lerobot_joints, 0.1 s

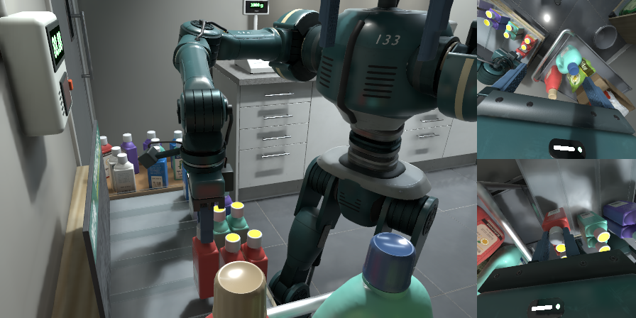R joints 96 5 -105 64 -79 80 88, 534 4 163, 0 0 -100, -50 -87 0, 26. L joints 149 31 -125 83 -43 99 -141, 438 200 479, 0 0 -100, 0 100 0, 110. Torso joints 469. Base. Camera 834 409 529, -61 -67 -42, -74 67 1
{"right_j1.pos": 95.5, "right_j2.pos": 4.8, "right_j3.pos": -105.0, "right_j4.pos": 64.5, "right_j5.pos": -78.7, "right_j6.pos": 79.5, "right_j7.pos": 87.6, "right_grip.pos": 24, "left_j1.pos": 148.8, "left_j2.pos": 31.1, "left_j3.pos": -125.3, "left_j4.pos": 82.6, "left_j5.pos": -43.4, "left_j6.pos": 98.9, "left_j7.pos": -140.5, "left_grip.pos": 100, "t1.pos": 469.0, "forward.pos": 0.0, "left.pos": 0.0, "turn_left.pos": 0.0}

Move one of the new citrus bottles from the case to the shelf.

{"right_j1.pos": 93.2, "right_j2.pos": 3.6, "right_j3.pos": -106.1, "right_j4.pos": 64.1, "right_j5.pos": -80.3, "right_j6.pos": 77.1, "right_j7.pos": 88.6, "right_grip.pos": 15, "left_j1.pos": 148.9, "left_j2.pos": 31.1, "left_j3.pos": -125.3, "left_j4.pos": 82.7, "left_j5.pos": -43.3, "left_j6.pos": 98.9, "left_j7.pos": -140.5, "left_grip.pos": 100, "t1.pos": 469.1, "forward.pos": 0.0, "left.pos": 0.0, "turn_left.pos": 0.0}
